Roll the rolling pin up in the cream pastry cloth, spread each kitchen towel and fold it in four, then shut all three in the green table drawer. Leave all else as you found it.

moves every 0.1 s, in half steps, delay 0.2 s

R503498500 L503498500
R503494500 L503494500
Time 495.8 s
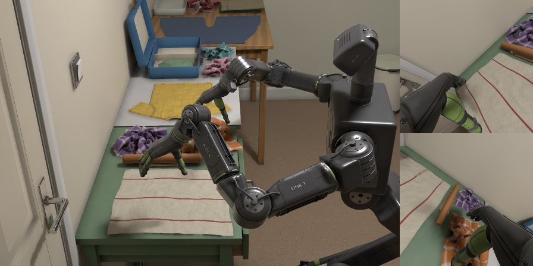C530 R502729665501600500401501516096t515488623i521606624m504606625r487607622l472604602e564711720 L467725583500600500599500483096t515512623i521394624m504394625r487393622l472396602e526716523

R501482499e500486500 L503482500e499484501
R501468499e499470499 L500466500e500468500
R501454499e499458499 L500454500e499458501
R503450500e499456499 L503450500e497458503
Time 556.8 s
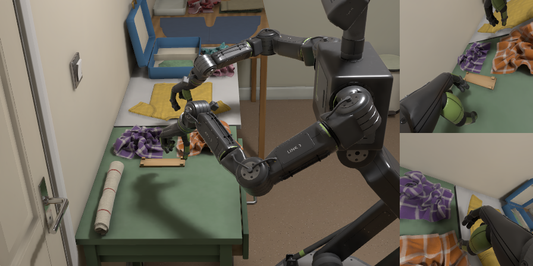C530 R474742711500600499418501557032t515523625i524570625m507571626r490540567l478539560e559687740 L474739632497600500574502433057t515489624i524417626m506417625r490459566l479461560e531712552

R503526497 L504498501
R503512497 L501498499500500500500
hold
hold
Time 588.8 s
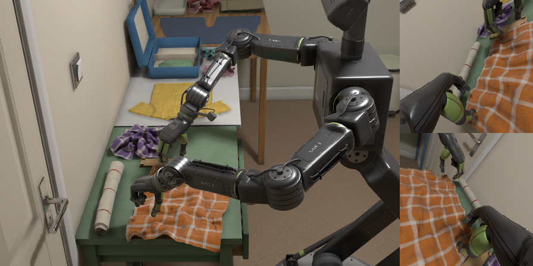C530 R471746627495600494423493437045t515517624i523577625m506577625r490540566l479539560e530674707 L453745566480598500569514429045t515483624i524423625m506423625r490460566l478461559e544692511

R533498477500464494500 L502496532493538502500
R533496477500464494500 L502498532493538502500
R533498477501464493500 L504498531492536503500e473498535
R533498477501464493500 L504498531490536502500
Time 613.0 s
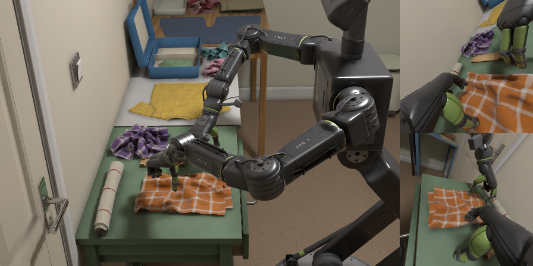C530 R498747635510599489432499426080t515499624i524594625m506594625r490540566l479539560e541677725 L465747600495600507570508429080t515501624i523406625m506406626r490460566l478461560e534694525

R471498489500538500500 L531496479507466493500
R470498482497538500500 L532498486505466491500
R470500480497538500500 L531498491505468491500
R471498478500538500500 L530498492507468493500
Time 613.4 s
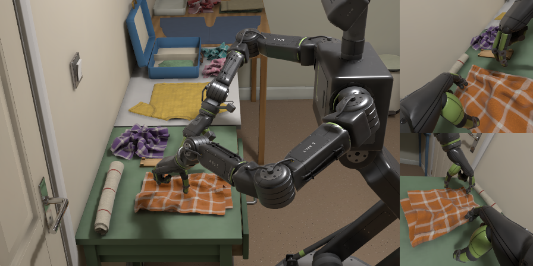C530 R491747634507599485414499448080t515499624i524594625m506594625r490540566l479539560e539680722 L472747595499599511586507449080t515501624i523406625m506406626r490460566l478461560e540695517

R471500478500536500500 L528502494507470493500
R474504478500532500500 L528506494507472493500
R480518484499526499500 L524516495504476493500
R488532489500518500500e489520473 L516530498501486496500e504512501
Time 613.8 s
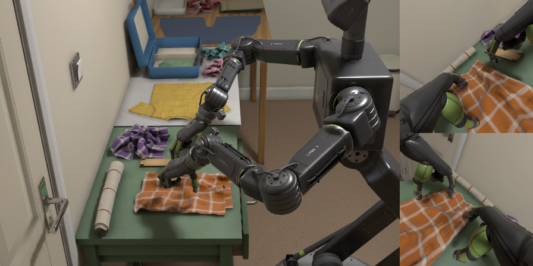C530 R484747629503599483404499474080t515499624i524594625m506594625r490540566l479539560e535684715 L478747593501599516595504471080t515501624i523406625m506406626r490460566l478461560e543697514

R494536497499510501500e494518483 L508536500501494499500e504510501
R500528500 L503530500
R503518503500500500500 L504518501
L503506503
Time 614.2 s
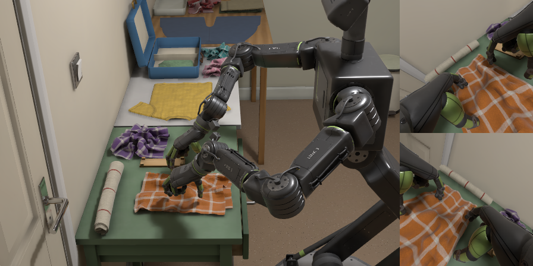C530 R481754626501598482401499485080t515499624i524594625m507594625r490540566l479539560e532688709 L480754593502598518598502480080t515501624i523406625m506406626r490460566l478461560e545700514

hold
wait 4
R500498503 L500496503
hold
hold
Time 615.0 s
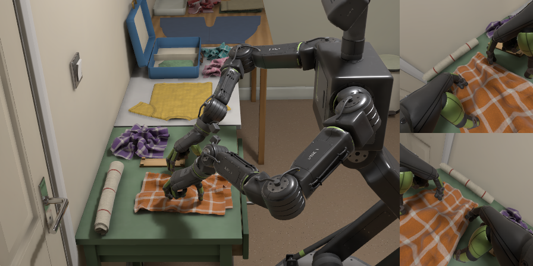C530 R481756627502598483401499485080t515499624i524594625m507594625r490540566l479539560e532689709 L480756593502598518598502480080t515501624i523406625m506406626r490460566l478461560e545701514

hold
R500500494 L497502500
R494506480 L487508502
R494514478 L486514503
R498518487 L493518502
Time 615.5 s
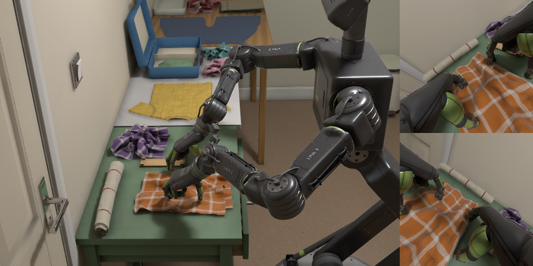C530 R481756626501598483401499485080t515499624i524594625m507594625r490540566l479539560e532689709 L480756593502598518598502480080t515501624i523406625m506406626r490460566l478461560e545701514

R501518496 L500518503
R503516500 L503516503
R503512500 L503514503
R503510500 L504512501m500499500
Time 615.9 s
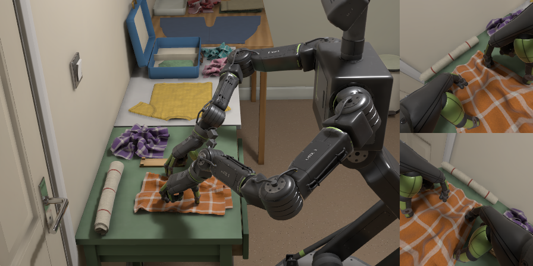C530 R480760623502598483401499485080t515499624i524594625m507594625r490540566l479539560e531692705 L477760593502598518598501480080t515501624i523406625m506406626r490460566l478461560e544703516

R501508499
R501510499 L504510501
L504508501
Rm500501501
